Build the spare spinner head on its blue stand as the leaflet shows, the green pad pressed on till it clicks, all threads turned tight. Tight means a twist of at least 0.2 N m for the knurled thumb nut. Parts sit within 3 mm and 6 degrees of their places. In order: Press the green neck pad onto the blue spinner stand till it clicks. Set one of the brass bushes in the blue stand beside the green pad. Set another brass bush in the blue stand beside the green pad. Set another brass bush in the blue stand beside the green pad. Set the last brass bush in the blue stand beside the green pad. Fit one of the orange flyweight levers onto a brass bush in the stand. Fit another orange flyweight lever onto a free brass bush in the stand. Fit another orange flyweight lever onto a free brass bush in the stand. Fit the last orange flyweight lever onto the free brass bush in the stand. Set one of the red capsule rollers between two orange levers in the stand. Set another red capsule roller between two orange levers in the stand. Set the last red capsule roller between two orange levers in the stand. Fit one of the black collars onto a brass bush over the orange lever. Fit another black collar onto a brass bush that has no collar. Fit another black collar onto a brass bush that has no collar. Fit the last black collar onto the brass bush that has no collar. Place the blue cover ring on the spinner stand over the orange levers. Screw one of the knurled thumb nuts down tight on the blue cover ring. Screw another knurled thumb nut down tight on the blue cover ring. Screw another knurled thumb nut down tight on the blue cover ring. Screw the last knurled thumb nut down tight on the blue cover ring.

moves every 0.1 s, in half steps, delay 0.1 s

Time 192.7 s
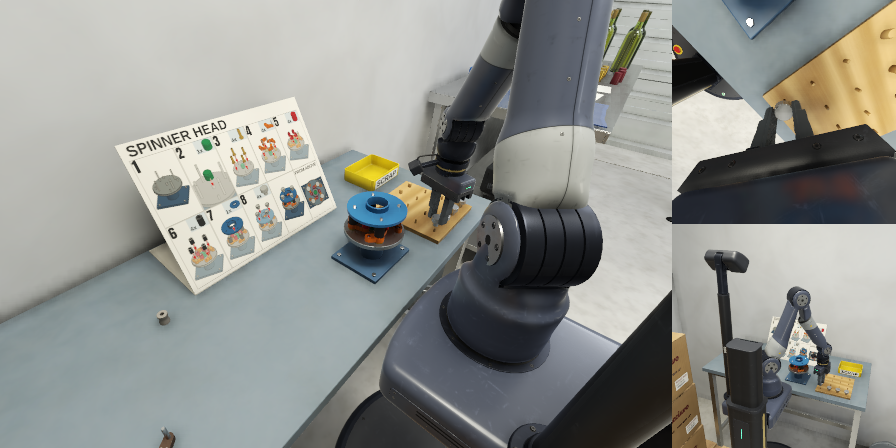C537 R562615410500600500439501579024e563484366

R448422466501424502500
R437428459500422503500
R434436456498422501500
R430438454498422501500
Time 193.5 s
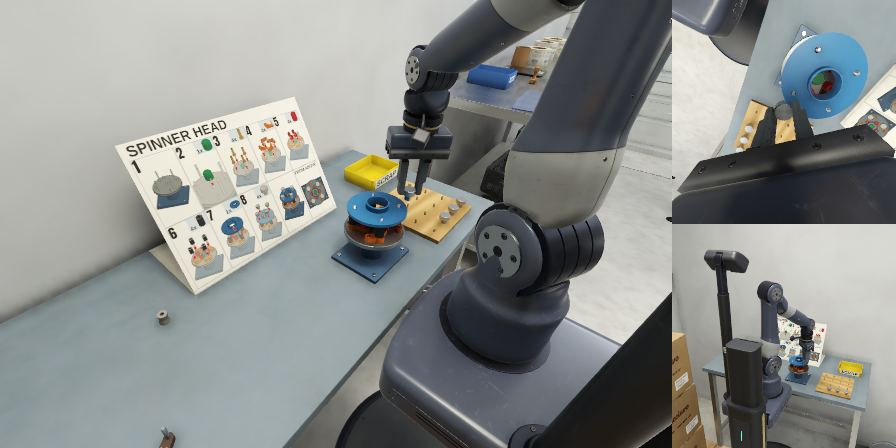C537 R537591394500600500401500488024e562478335

R485506492
R496502498500496500500
hold
hold
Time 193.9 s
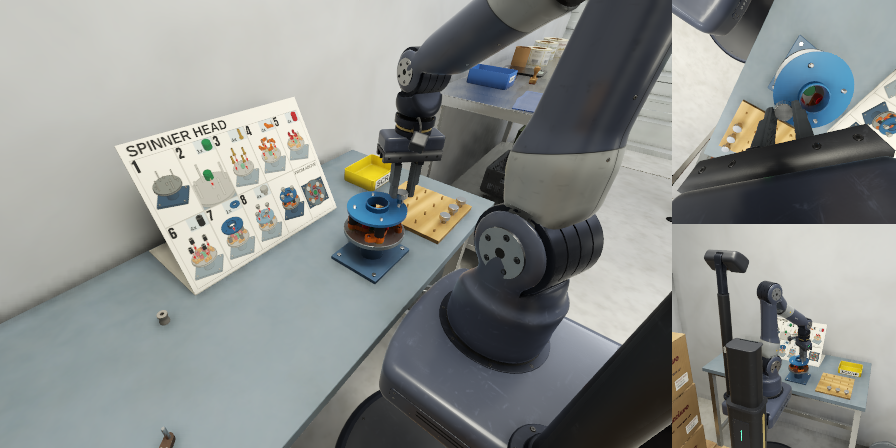C537 R535591393499600500402499481024e562478335

R500504500
R498508501500500497500
R498508501
R500506500
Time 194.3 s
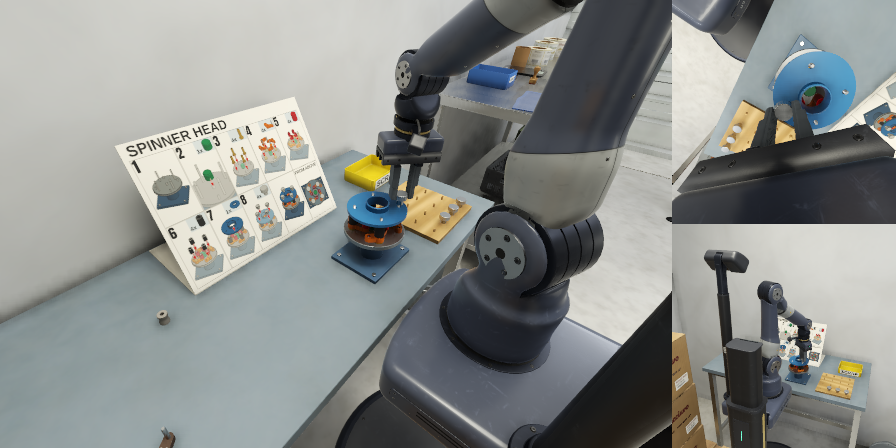C537 R534593393501600500402501481024e561478336

R502504499
R501504502500508500500
R501504502500546500500
R503504500500588500500
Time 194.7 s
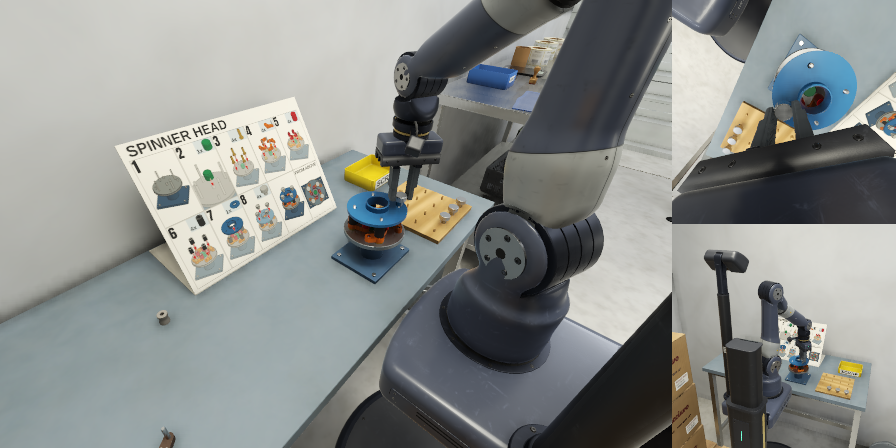C537 R534593393501600500400501496024e561478337

R503504500500606500500
R503504500500612500500
R503504500500610500500
R503504500500612500500
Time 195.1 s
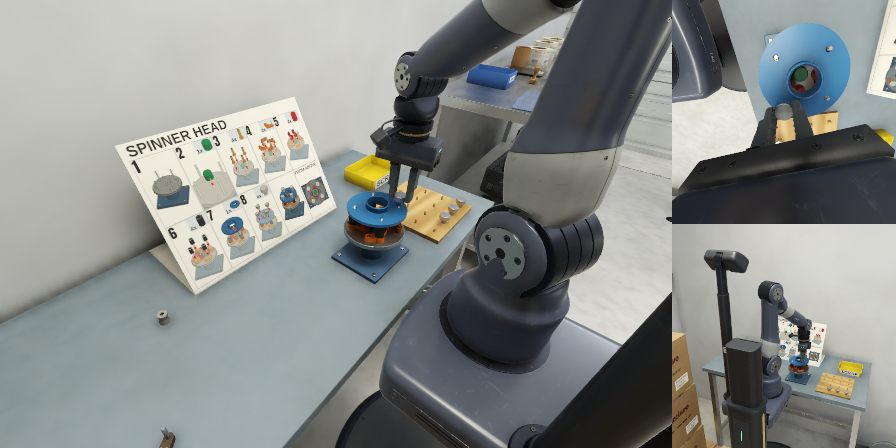C537 R535593393500600500427501569024e561478337

R503504500500612500500
R503504500500614500500
R503504500500610500500
R502504499500612500500
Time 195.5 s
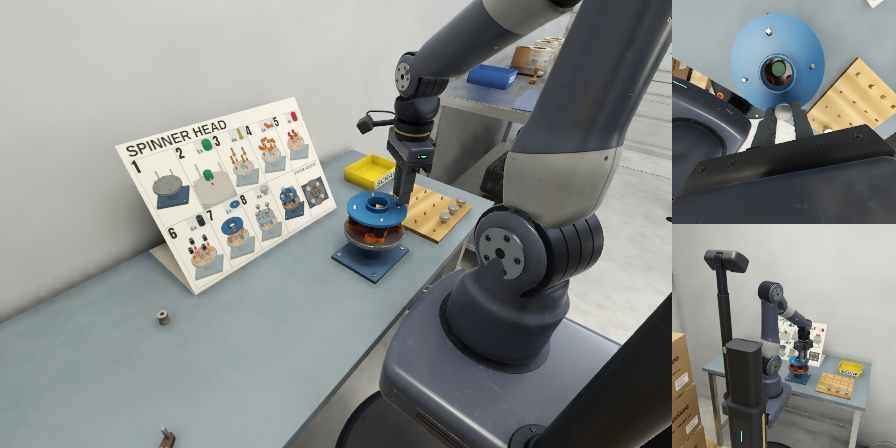C537 R535593393500600499500501600024e561478336

R502504499500614500500
R502504499500612500500
R503504500500610500500
R501504502500612500500
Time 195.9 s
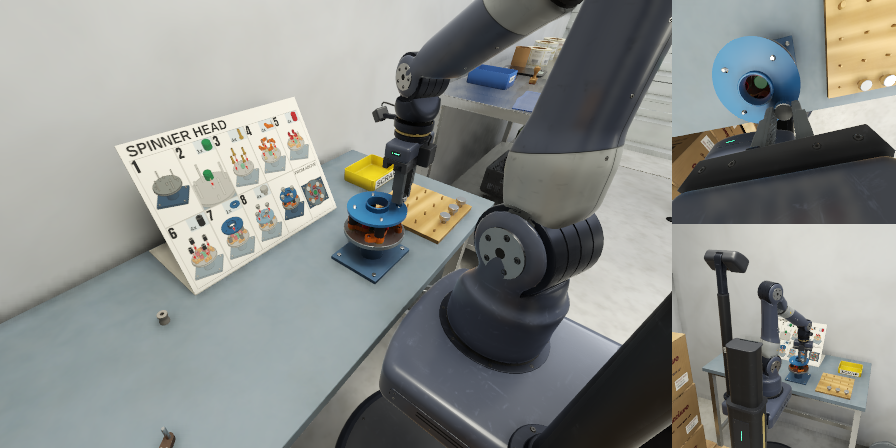C537 R535593393500600500574500567024e562478336

R500504500500610500500
R500504500500612500500
R501504502500612500500
R501504502499612498500
